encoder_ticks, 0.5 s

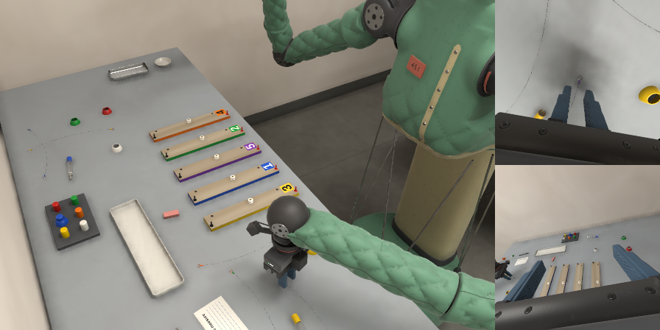R joints 5 51 52 140 -103 88 18, 494 -539 1250, 92 18 -35, 16 -98 -10, 110. L joints 61 42 -65 107 -110 103 -16, 743 188 849, -2 5 -100, -96 -28 0, 22. Torso joints 629. Base. Camera 1143 674 1765, -39 -64 -67, -85 52 -1
2110,2633,2641,3642,875,3055,2257,110,2738,2526,1313,3260,792,3218,1864,22,629,0,0,2048

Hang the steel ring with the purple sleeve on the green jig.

2110,2633,2641,3643,875,3055,2258,110,2732,2518,1309,3252,784,3214,1880,22,629,0,0,2048
